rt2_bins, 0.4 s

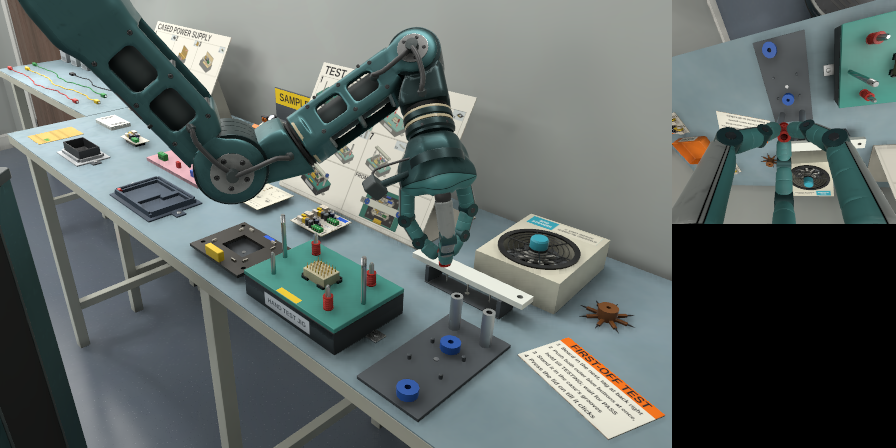R 539 28 178, 16 -4 -99, -6 100 -5, 10, tips 0 -13 151, 11 6 152, -12 7 151. Base. Camera 427 -644 567, -4 88 -46, 100 4 -1

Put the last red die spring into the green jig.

0 60 169 123 126 143 209 255 128 128 128 128 128 128 128 128 128 128 128 128
